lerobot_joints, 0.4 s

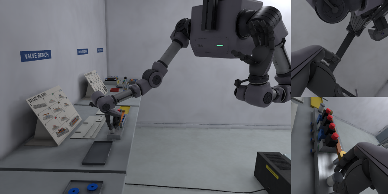R joints 33 4 41 -11 -108 157, 446 -378 73, 0 0 -100, -94 -33 0, 18, tips 9 28 124, 22 62 126, 5 61 126, -12 43 56, -28 40 51. L joints -40 11 137 7 69 5, 244 277 573, 76 -17 62, 61 -13 -78, 96, tips 15 12 123, 26 -105 124, 5 -106 125, -16 -106 122, -40 -102 103. Torso joints 668. Base. Camera 916 700 545, -53 -81 -24, -84 55 1
{"right_j1.pos": 32.8, "right_j2.pos": 4.2, "right_j3.pos": 40.7, "right_j4.pos": -10.6, "right_j5.pos": -108.0, "right_j6.pos": 157.0, "right_grip.pos": 19, "right_thumb_x.pos": 9.4, "right_thumb_y.pos": 27.8, "right_thumb_z.pos": 124.5, "right_index_x.pos": 21.7, "right_index_y.pos": 61.5, "right_index_z.pos": 126.0, "right_middle_x.pos": 5.0, "right_middle_y.pos": 60.8, "right_middle_z.pos": 125.6, "right_ring_x.pos": -11.8, "right_ring_y.pos": 42.7, "right_ring_z.pos": 56.0, "right_little_x.pos": -27.8, "right_little_y.pos": 40.5, "right_little_z.pos": 50.8, "left_j1.pos": -40.1, "left_j2.pos": 11.4, "left_j3.pos": 137.4, "left_j4.pos": 7.4, "left_j5.pos": 68.8, "left_j6.pos": 4.6, "left_grip.pos": 100, "left_thumb_x.pos": 15.0, "left_thumb_y.pos": 12.0, "left_thumb_z.pos": 123.1, "left_index_x.pos": 25.9, "left_index_y.pos": -105.5, "left_index_z.pos": 124.4, "left_middle_x.pos": 5.0, "left_middle_y.pos": -106.2, "left_middle_z.pos": 125.3, "left_ring_x.pos": -16.1, "left_ring_y.pos": -106.3, "left_ring_z.pos": 121.7, "left_little_x.pos": -39.7, "left_little_y.pos": -102.1, "left_little_z.pos": 103.2, "t1.pos": 668.2, "forward.pos": 0.0, "left.pos": 0.0, "turn_left.pos": 0.0}

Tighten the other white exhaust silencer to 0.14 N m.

{"right_j1.pos": 27.3, "right_j2.pos": 2.2, "right_j3.pos": 48.8, "right_j4.pos": -20.5, "right_j5.pos": -105.4, "right_j6.pos": 141.6, "right_grip.pos": 24, "right_thumb_x.pos": 10.8, "right_thumb_y.pos": 24.7, "right_thumb_z.pos": 123.9, "right_index_x.pos": 21.8, "right_index_y.pos": 65.2, "right_index_z.pos": 125.5, "right_middle_x.pos": 5.0, "right_middle_y.pos": 64.9, "right_middle_z.pos": 125.1, "right_ring_x.pos": -11.6, "right_ring_y.pos": 42.3, "right_ring_z.pos": 56.1, "right_little_x.pos": -27.5, "right_little_y.pos": 40.2, "right_little_z.pos": 51.2, "left_j1.pos": -40.1, "left_j2.pos": 11.3, "left_j3.pos": 137.4, "left_j4.pos": 7.3, "left_j5.pos": 68.8, "left_j6.pos": 4.6, "left_grip.pos": 100, "left_thumb_x.pos": 15.0, "left_thumb_y.pos": 11.9, "left_thumb_z.pos": 123.1, "left_index_x.pos": 25.9, "left_index_y.pos": -105.4, "left_index_z.pos": 124.4, "left_middle_x.pos": 5.0, "left_middle_y.pos": -106.2, "left_middle_z.pos": 125.3, "left_ring_x.pos": -16.1, "left_ring_y.pos": -106.3, "left_ring_z.pos": 121.7, "left_little_x.pos": -39.7, "left_little_y.pos": -102.0, "left_little_z.pos": 103.2, "t1.pos": 668.1, "forward.pos": 0.0, "left.pos": -0.2, "turn_left.pos": 0.0}
